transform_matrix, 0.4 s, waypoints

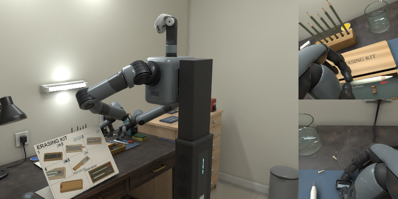R 584 -111 22, -2 58 -82, 96 -22 -18, 2, tips 17 32 123, 24 58 124, 6 45 63, -14 43 57. L 471 96 104, -9 -16 -98, -92 -37 14, 0, tips 17 -37 108, 24 -52 110, 6 -45 63, -14 -43 56. Base. Camera -901 1301 696, 64 -75 -19, -76 -65 0
right matrix: 0.280 0.960 -0.023 0.584 0.788 -0.216 0.577 -0.111 0.549 -0.180 -0.816 0.022; gripper: 0.002; thumb: 0.017 0.032 0.123; index: 0.024 0.058 0.124; middle: 0.006 0.045 0.063; ring: -0.014 0.043 0.057
left matrix: 0.387 -0.918 -0.090 0.471 -0.915 -0.371 -0.159 0.096 0.112 0.144 -0.983 0.104; gripper: 0.000; thumb: 0.017 -0.037 0.108; index: 0.024 -0.052 0.110; middle: 0.006 -0.045 0.063; ring: -0.014 -0.043 0.056
base: 0.000 0.000 0.000

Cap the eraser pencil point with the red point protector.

right matrix: 0.282 0.959 -0.024 0.584 0.787 -0.217 0.577 -0.111 0.548 -0.181 -0.816 0.022; gripper: 0.004; thumb: 0.017 0.031 0.123; index: 0.024 0.059 0.124; ring: -0.013 0.042 0.057
left matrix: 0.386 -0.918 -0.091 0.471 -0.915 -0.369 -0.161 0.096 0.114 0.145 -0.983 0.104; thumb: 0.025 -0.059 0.097; index: 0.023 -0.027 0.084; ring: -0.013 -0.043 0.056
